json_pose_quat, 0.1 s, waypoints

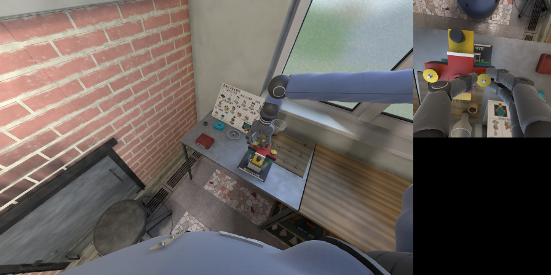R 645 -270 1010, 0 0 -100, 50 87 0, 15, tips 0 -19 175, 15 17 177, -15 21 178. Base. Head 2 50. Camera 132 -5 1670, 64 3 -77, 4 -100 0
{"arm": {"position": [0.645, -0.270, 1.010], "rotation": [0.002, 0.257, 0.966, 0.000], "gripper": 0.015, "thumb": [0.000, -0.019, 0.175], "index": [0.015, 0.017, 0.177], "middle": [-0.015, 0.021, 0.178]}, "base": [0.000, 0.000, 0.000], "head": [0.036, 0.873]}

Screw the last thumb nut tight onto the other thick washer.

{"arm": {"position": [0.647, -0.269, 1.011], "rotation": [0.003, 0.534, 0.845, 0.002], "gripper": 0.001, "thumb": [0.000, 0.018, 0.154], "index": [0.015, -0.013, 0.162], "middle": [-0.015, -0.012, 0.163]}, "base": [0.000, 0.000, 0.001], "head": [0.040, 0.873]}
